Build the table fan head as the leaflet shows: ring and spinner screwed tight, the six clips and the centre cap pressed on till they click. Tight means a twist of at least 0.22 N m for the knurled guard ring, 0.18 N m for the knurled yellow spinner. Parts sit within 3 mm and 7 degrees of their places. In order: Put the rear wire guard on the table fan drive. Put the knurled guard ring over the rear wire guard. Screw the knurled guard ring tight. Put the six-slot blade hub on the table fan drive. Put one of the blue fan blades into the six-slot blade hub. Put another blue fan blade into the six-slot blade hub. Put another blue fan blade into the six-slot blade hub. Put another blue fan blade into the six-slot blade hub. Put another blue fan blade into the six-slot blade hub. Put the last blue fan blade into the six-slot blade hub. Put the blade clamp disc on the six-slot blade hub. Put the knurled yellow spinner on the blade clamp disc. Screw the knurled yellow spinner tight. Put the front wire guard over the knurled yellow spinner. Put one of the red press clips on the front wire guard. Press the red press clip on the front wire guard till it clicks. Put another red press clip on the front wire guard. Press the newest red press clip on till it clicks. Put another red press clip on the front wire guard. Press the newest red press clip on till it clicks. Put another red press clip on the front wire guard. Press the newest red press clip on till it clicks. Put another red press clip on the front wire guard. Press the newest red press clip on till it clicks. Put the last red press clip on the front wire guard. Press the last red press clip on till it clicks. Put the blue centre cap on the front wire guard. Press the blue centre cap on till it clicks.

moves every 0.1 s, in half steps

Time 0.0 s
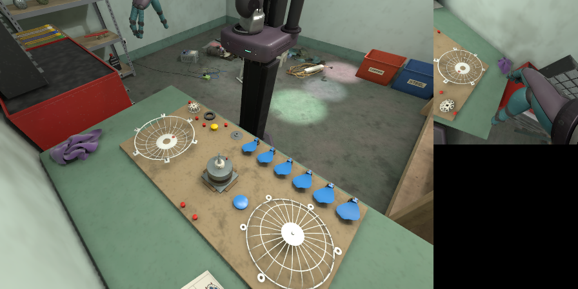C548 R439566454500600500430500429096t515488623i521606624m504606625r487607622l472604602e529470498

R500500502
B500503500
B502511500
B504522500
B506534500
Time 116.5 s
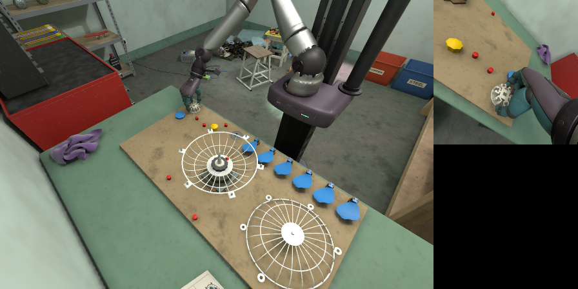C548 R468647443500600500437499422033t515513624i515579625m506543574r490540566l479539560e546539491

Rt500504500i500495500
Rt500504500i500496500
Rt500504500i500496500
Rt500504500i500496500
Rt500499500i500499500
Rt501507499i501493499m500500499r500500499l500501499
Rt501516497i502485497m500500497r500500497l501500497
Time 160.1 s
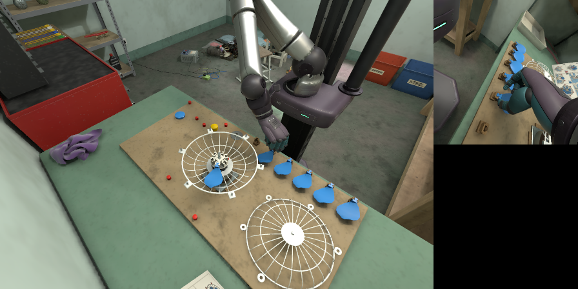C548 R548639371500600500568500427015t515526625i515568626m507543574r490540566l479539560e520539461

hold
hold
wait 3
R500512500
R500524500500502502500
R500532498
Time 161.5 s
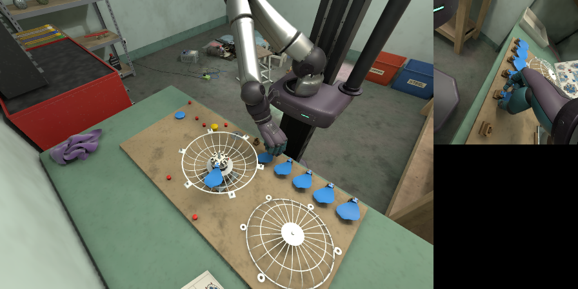C548 R548645370500600500568500426015t515526625i515568626m507543574r490540566l479539560e517541458

hold
Rt500506500i500494500
Rt500501500i500494500
Ri501494500
Ri501493499
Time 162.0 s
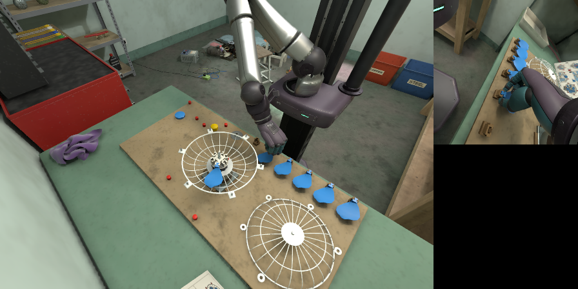C548 R548645370500600500568500426006t514531625i516559626m507543574r490540566l479539560e517541458

Rt501503499i501496499
Rt502513496i502490496m500500499r500500499l500500499
Rt502519494i502484494m500500497r500500497l500500497
Ri502484494
Rt502516495m500500497r500500497l501500497
Rm500500497r500500497l501500498
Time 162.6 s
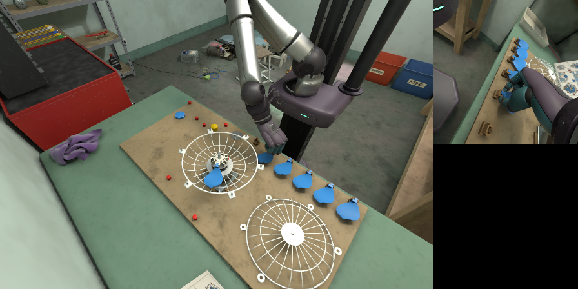C548 R548645370500600500568500426002t514533624i516557625m507544571r491540562l479540556e517541458

Rm500500497l500500498
Rt503516495m500500497r499500497l500500498
hold
Rm500500497r500501497l500501498
hold
R502496502m500500497r500501498l500501498
R502494502
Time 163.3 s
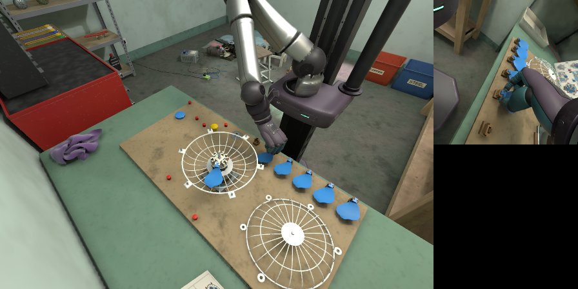C548 R548645370500600500568500426002t514533624i516557625m507544566r490541558l479541553e517541458

R502492502504500504500t503518494i503484493m500501498r499501499
R502490502512500512500t504521493i504480492m500501498l500501499
R502490500516500516500t504524491i505477490r500501499
Rt503526489i503473486r500501499
R506492506498500496500t502527487i502469483r500502499
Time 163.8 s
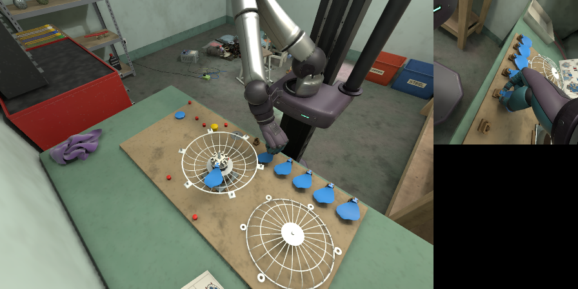C548 R548644370493600507567510427001t514535624i516558626m507545563r490542556l478542551e520533452

R500494502478500478500t505531485i507467482
R500492502470500470500t506531485
R500492502476500476500
R502494500496500496500
R504494500520500520500
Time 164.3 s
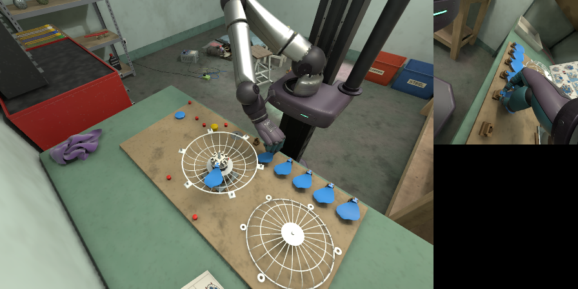C548 R548644370506600494567491426001t514535624i516557625m507545563r490543556l478542551e515548465

R504494498530500530500
hold
R502494502502500504500
R500494504478500480500
R500492504470500472500
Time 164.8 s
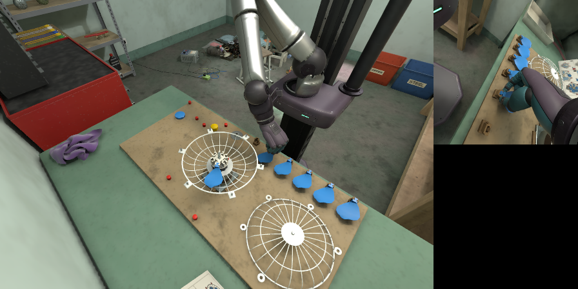C548 R548644370497600503568504426001t514534624i516557625m507545563r490543556l478542551e518537456

R500492502476500478500
R504494500496500498500
R504494500522500520500
R504494498530500530500
R504492500524500524500
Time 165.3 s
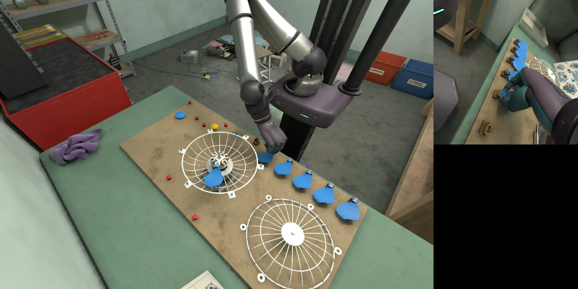C548 R548644370498600503568503426001t514535624i516557625m507545563r490543556l478542551e518538456

R502492502502500504500
R500494504478500480500
R500494504470500470500
R500492502476500476500
R502492500492500494500
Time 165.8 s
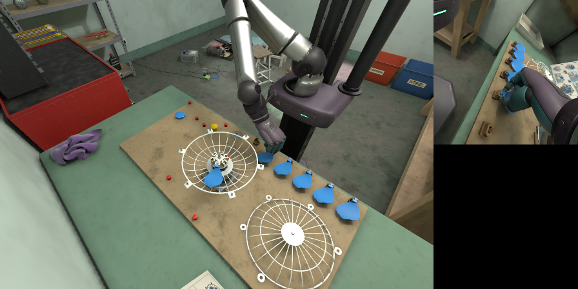C548 R548644370506600494567492426001t514534624i516557625m507545563r490543556l478542551e515547465

R504492498508500510500
R504492498514500516500
hold
Rt507532485
hold
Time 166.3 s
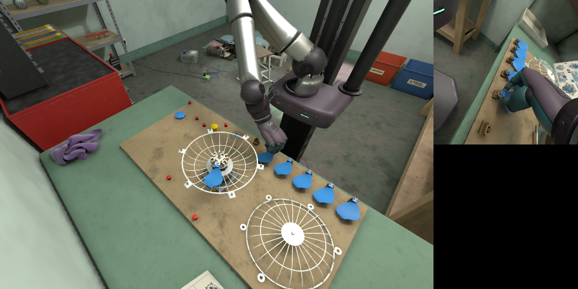C548 R548644370500600499568500426001t514534624i516557625m507545563r490543556l478542551e517540459

hold
R502492502510500508500
R502492502516500514500
R502492502516500516500
R502492502508500506500
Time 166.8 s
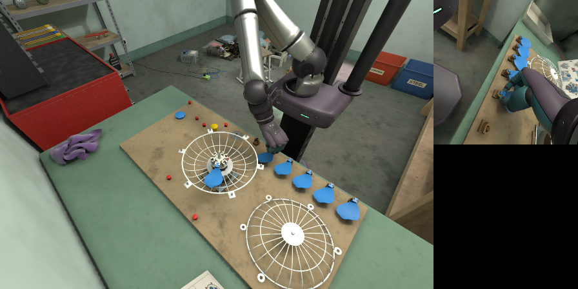C548 R548644370495600504568506427001t515534624i516557625m507545563r490543556l478542551e520534453

R502492504488500488500
R500492504472500472500
R500492504470500472500
R502492502484500486500
R504492500510500510500
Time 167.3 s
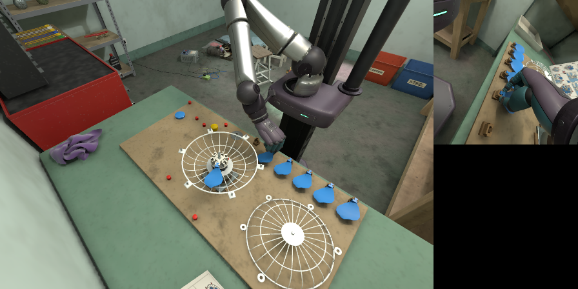C548 R548644370506600494567492427001t515534624i516557625m507545563r490543556l478542551e515548465

R504492498528500528500
R504492498528500528500
R504492502514500514500
R502492504490500490500
R500492504472500472500
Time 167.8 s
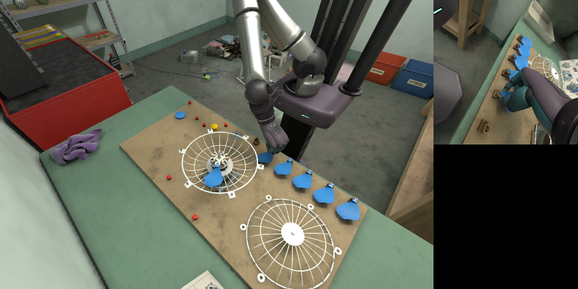C548 R548644370495600505568507427001t515534624i516557625m507545563r490543556l478542551e520535454

R500492504472500472500
R502492502484502484500
R504492500502500502500
R504492498512500514500
R504492498512500514500
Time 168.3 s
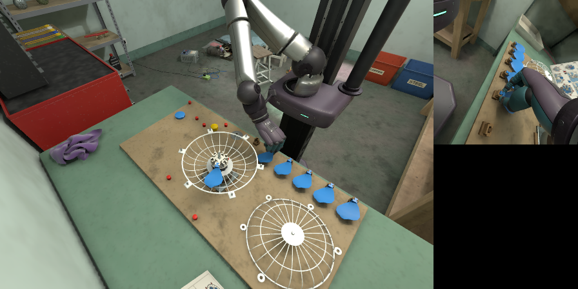C548 R548644370504600496568495427001t515534624i516557625m507545563r490543556l478542551e516544463

hold
hold
hold
hold
R502492502510500508500
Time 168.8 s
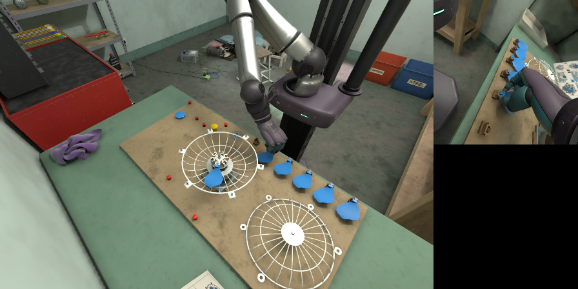C548 R548644370500600500568500426001t515534624i516557625m507545563r490543556l478542551e517540459

R502492502516500516500
R502492502516500516500
R502492502508500508500
R502492504488500488500
R500492504472500472500
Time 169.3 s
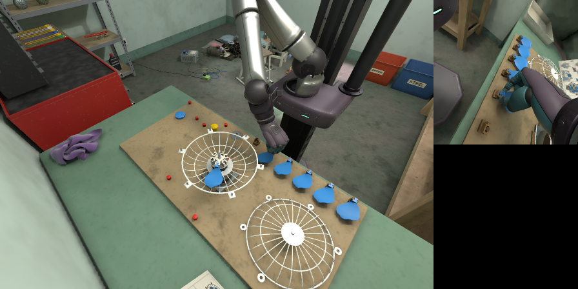C548 R548644370497600503568505427002t515534624i516556625m507545563r490543556l478542551e520534453

R500492504470500472500
R502492502484500484500
R504492500510500510500
R504492498528500528500
R504492498528500528500
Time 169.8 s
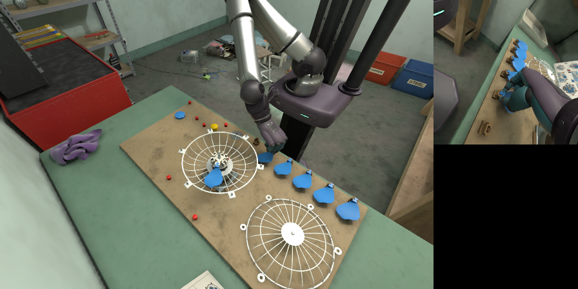C548 R548644370500600500568500426001t515535624i516557625m507545563r490543556l478542551e517540459

R502492500514500516500
R502492504490500490500
R500492504472500472500
R500492504472500472500
hold
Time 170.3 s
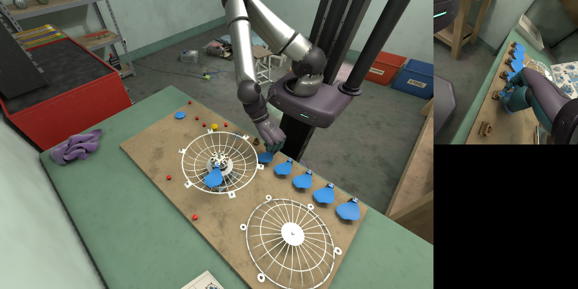C548 R548644370505600496567494426001t514534624i516557625m507545563r490543556l478542551e516545464

R504492500502500502500
R504492498512500514500
R504492498514500514500t508532485
hold
hold
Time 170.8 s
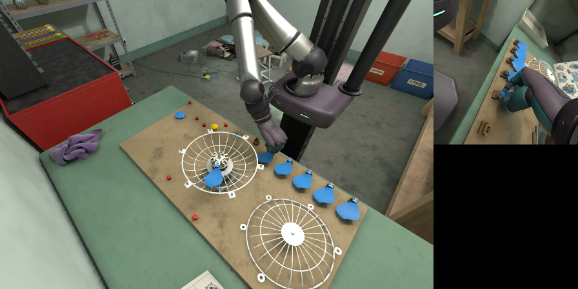C548 R548644370500600500568499427002t515534624i516556625m507545563r490543556l478542551e517541459

R502492502500502502500
hold
hold
hold
R502492502508500508500
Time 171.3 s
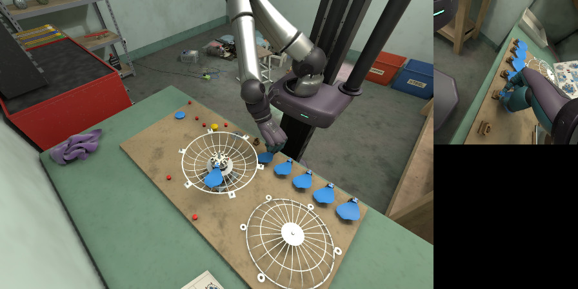C548 R548644370500600500567500426001t515534624i516557625m507545563r490543556l478542551e518540459

R502492502516500514500
R502492502516500514500
R502492502508500506500
R500492504488500488500
R500492504472500472500
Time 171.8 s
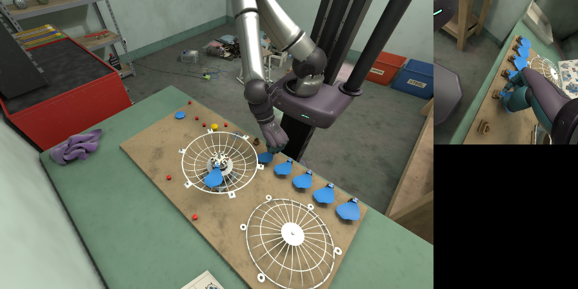C548 R548644370497600503568504427002t515534624i516556625m507545563r490543556l478542551e520535454

R500492504472500472500
R502492502484500486500
R504492500510500510500
R506492500528500528500
R504492500528500528500
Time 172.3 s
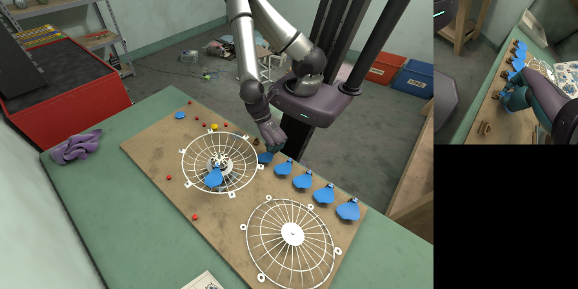C548 R548644370498600502568503427001t515534624i516557625m507545563r490543556l478542551e517541459

R504492500516500516500
R502492504490502492500e487536540
R500492504472500474500e462606599
R500492504472500472500e464612601
R502492502484500484500
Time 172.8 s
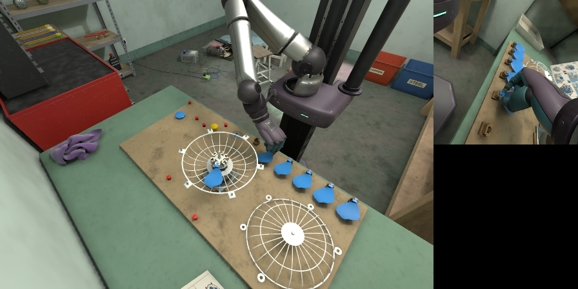C548 R548643370506600494567492427002t515534624i516556625m507545563r490543556l478542551e516546464

R504492500502500502500
R504492500512500514500
R504492500514500514500
hold
hold
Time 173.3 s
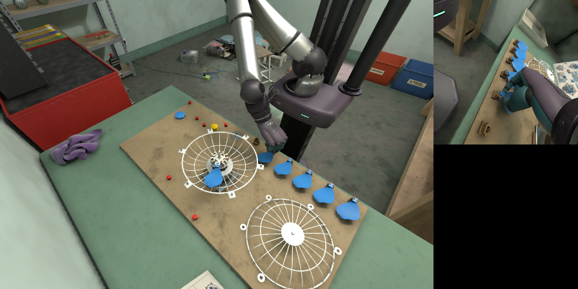C548 R548643370500600500568500426002t515534624i516556625m507545563r490543556l478542551e517541460

hold
hold
R502492502508500510500
R502492502516500516500
R502492502516500516500
R502492502508502506500
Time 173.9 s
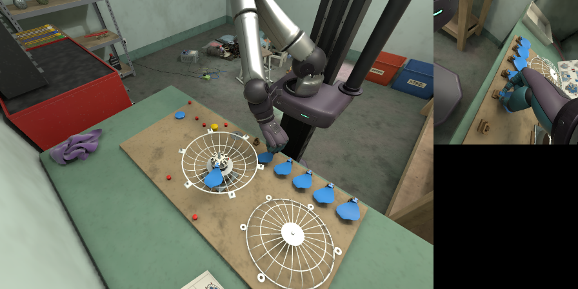C548 R548643370495600505568507427002t515534624i516557625m507545563r490543556l478542551e520534453

R500492504488502488500
R500492504472500472500
R500492504470500472500
R502492502484500486500
R504494500510500510500
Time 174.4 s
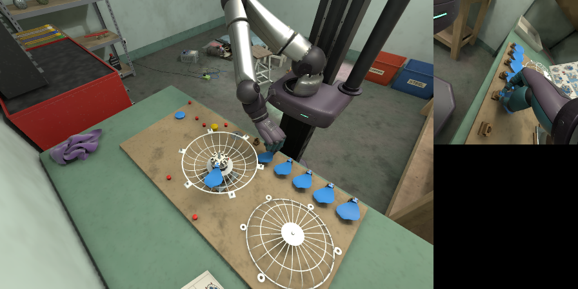C548 R548643370506600494567491427002t515534624i516556625m507545563r490543556l478542551e515548466

R504494500528500528500
R504492500528500528500
R504492502514500516500
R502494504490502490500
R500494504472502472500
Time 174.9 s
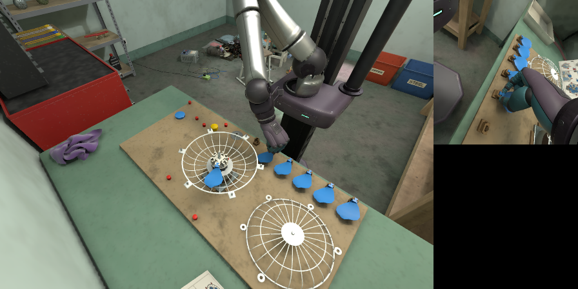C548 R548643370494600505568507427002t515534624i516556625m507545563r490543556l478542551e520535454

R500492504472502472500
hold
R504492500500500502500
R504492498512500514500
R504492498514500514500
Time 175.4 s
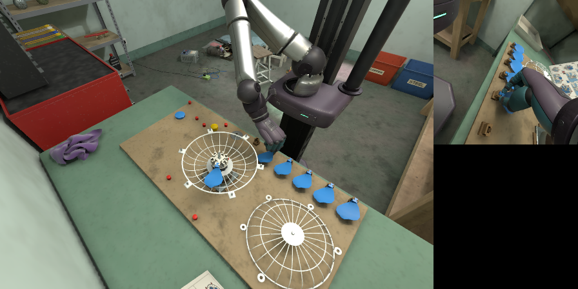C548 R548643370504600496567494426002t515534624i516556625m507545563r490543556l478542551e516545464

hold
hold
hold
hold
Rt504517494i503483493
Rt500501500i500499500
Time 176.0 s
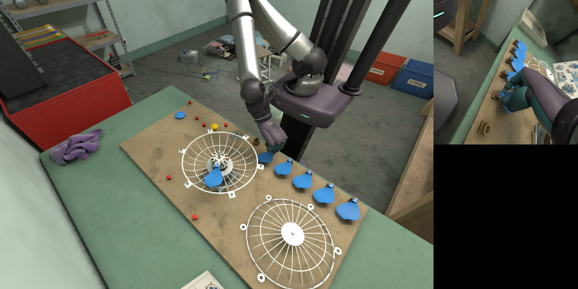C548 R548643370500600500567500426002t515533624i517557626m507545563r490543556l478542551e517541460

Rt500498500i499502500
R502494502t500496500i499504500
Rt500492499i499510499m500500502r500499502l500499501
Ri499510499m500497504r500498505l500500503
Rt500496500i499507500m500499507r500499504l500499503
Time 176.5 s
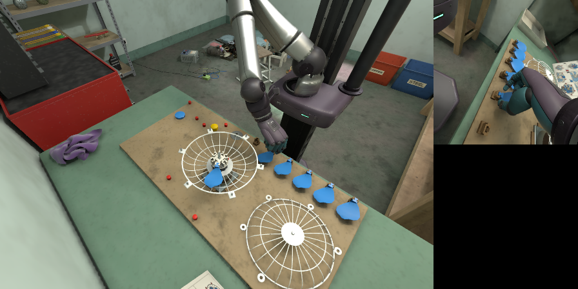C548 R548642370500600500567500426014t515525624i516566625m507544565r490542558l478541552e518540460

Rm499500506r500498506l501498506
Rm499501506r500499505
Rt500501500m500500502r500499504l500500503
R502492502m500500502r500500502l500500502
R502476502m500500502r500500502
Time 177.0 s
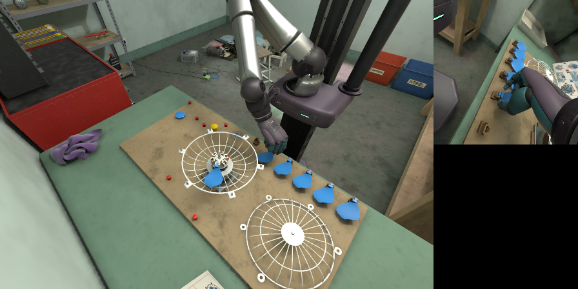C548 R548642370500600500567500426016t515525624i515569625m506543572r490540565l478540558e518540460

R502470502
Rm500500502
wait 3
R502498500
hold
hold
R502514500
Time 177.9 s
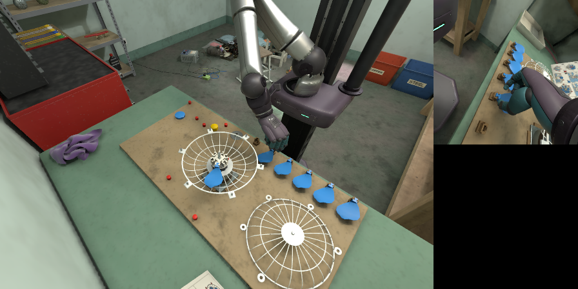C548 R548638370500600500567500426016t515525624i515569625m506543574r490540566l478539559e520539462

R502528500
R502536500
R502534500
R502522500
hold
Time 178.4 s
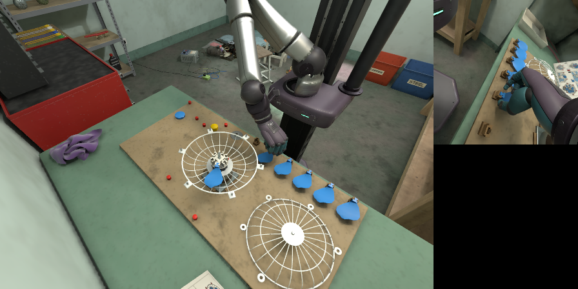C548 R548644370500600500567500426016t515525624i515569625m506543574r490540566l478539559e517541459

hold
hold
Rt500505500i500495500
hold
Ri500495500
Rt500504500i500494500
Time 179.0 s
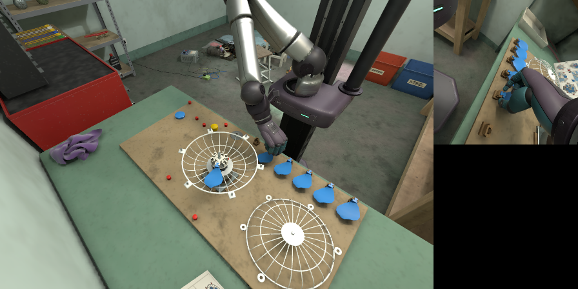C548 R548645370500600500567500426010t515529624i515564626m506543574r490540566l478539559e516541459

Rt500499500i500494500
Ri501494500
Ri501494500
Ri501494500
Rt501505499i501495498
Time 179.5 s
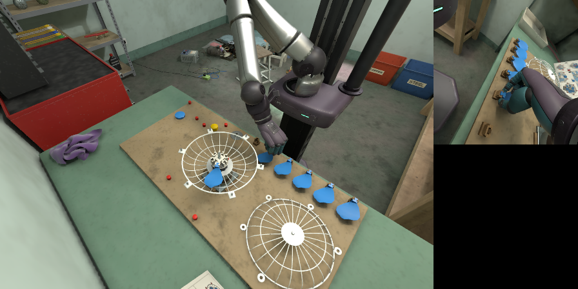C548 R548645370500600500567500426007t515528624i516557626m506543574r490540566l478539559e517541459

Rt501514497i502487495m500500497r500500497l501500498
Rt502518495i503483492
Rt502518494i503482492m500500497r500500497l501500497
Rt502514496i503484494m500500497r500500497
Rm500500497r500500497l501500498
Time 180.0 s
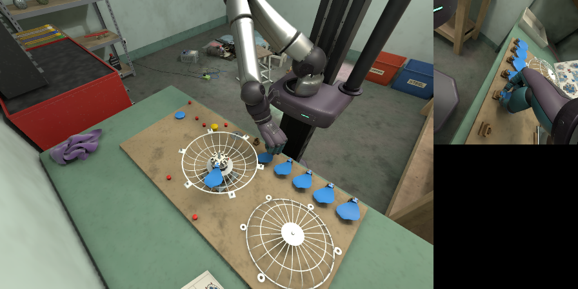C548 R548645370500600500567500426003t514532624i516555625m506543570r490540562l479539556e516541459

Rm500500497r500500497l500500498
Rt503516495i503482493m500500497r500500497l500500498
Rt502519494i503479491m500500497l500500498
Rt503524491i504475487m500500497r500501497l500501498
R502496502t503527489i504472485m500500497l500501498
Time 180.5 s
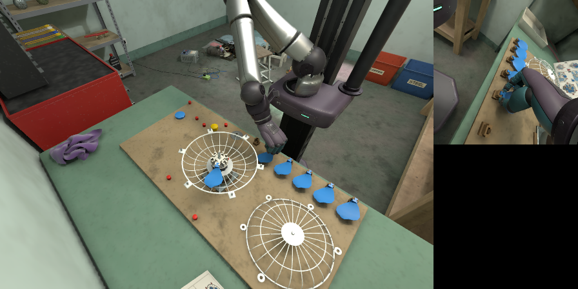C548 R548645370500600500567500426002t515532624i517555625m506543565r490541558l479540553e516541459

R502494502506500504500t504530487i505469483m500501498
R500490502514500512500t505532486i507469482m500501498r500501499l500501499
R500490500516500516500
Rt505531486m500501499r499501499l500501499
R500492502496500498500
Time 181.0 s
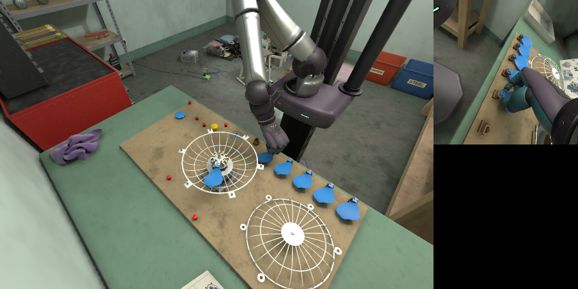C548 R548644370493600507567509426002t515533624i516555626m506545563r490542556l478542551e520534452

R500492504478500478500
R500492504470500472500
R500492502476500478500
R502492500496500498500
R504494500522500520500
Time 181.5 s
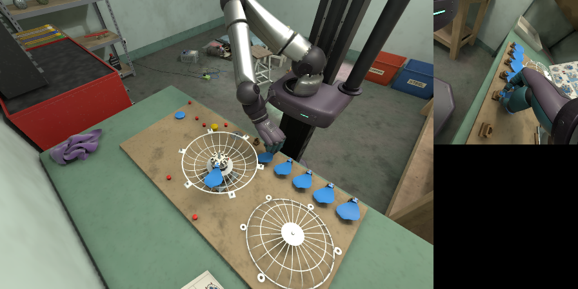C548 R548644370505600495567493426002t515533624i516555625m506545563r490542556l478542551e515548465

R504492498530500530500
R504492500524500524500
R502492502502500504500
R500492504478500480500
R498492504470500472500
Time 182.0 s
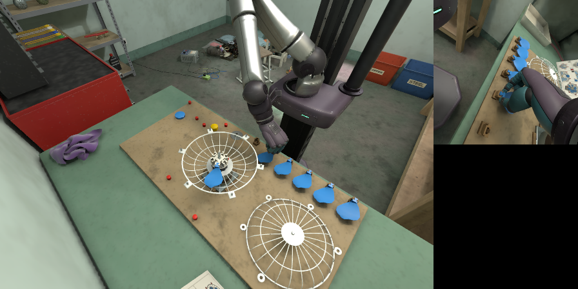C548 R548644370500600500567500426003t514532624i516555625m506545563r490542556l478542551e518537456

R500492502476502478500
R502492500492500494500
R504492498508500508500
R504492498514500514500
R504492498512500512500
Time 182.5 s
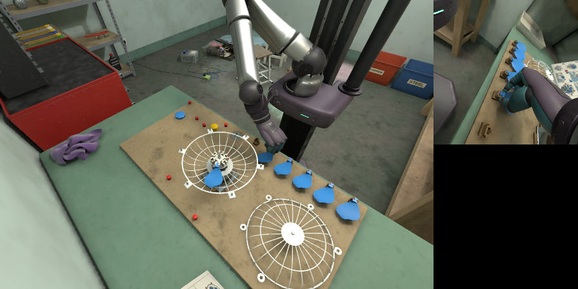C548 R548644370502600498567498426003t515532624i516555625m506545563r490542556l478542551e516544461

R502492500
hold
hold
R502492502508500508500
R502494502516500516500
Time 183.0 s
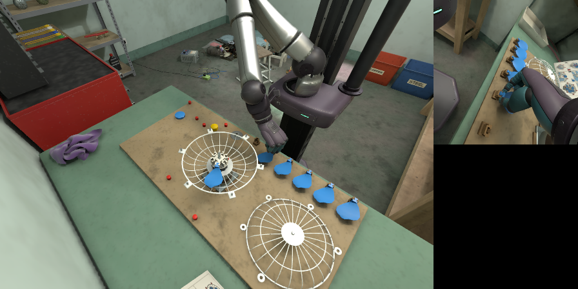C548 R548644370498600501567502426003t515533624i516555625m506545563r490542556l478542551e517540458

R502494502516500516500i506470483r500501500
R500492502508500508500
R500492504488500488500
R500492504472500472500
R500492504472500472500
